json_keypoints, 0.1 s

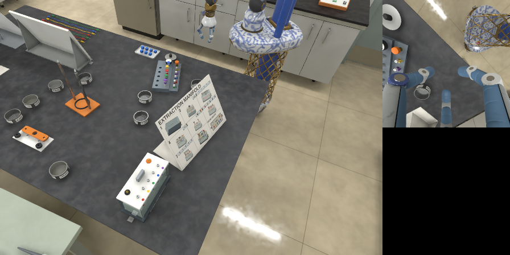R 446 120 1012, 1 0 -100, -88 48 -1, 50, tips 0 -33 146, 29 16 147, -29 17 146. Base. Camera 1012 1494 1924, -21 -59 -78, -96 29 4
{"arm": {"points": [444.8, 120.2, 1131.9, 476.4, 103.3, 1012.1, 414.9, 136.8, 1011.6], "thumb": [0.0, -32.9, 146.4], "index": [28.6, 16.3, 146.6], "middle": [-28.8, 16.8, 146.2]}, "base": [0.0, 0.0, 0.000]}

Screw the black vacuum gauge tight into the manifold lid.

{"arm": {"points": [444.2, 120.5, 1132.1, 475.8, 103.7, 1012.4, 414.6, 136.9, 1011.8], "thumb": [0.0, -32.7, 146.3], "index": [28.3, 16.5, 146.0], "middle": [-29.0, 16.8, 146.2]}, "base": [12.0, -6.8, -0.002]}
